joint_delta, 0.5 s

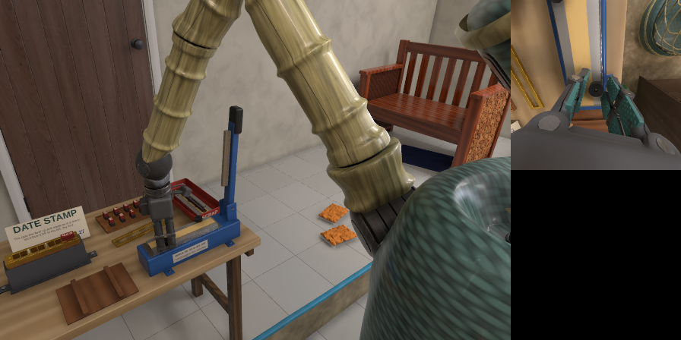R joints 154 17 -30 123 -2 -26 -40, 518 -533 92, -1 -1 -100, -13 99 -1, 32. Torso joints 583. Base. Camera 415 259 695, -16 -87 -46, -98 18 0

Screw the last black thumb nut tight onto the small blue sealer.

R554597548498243465135500 B500500500
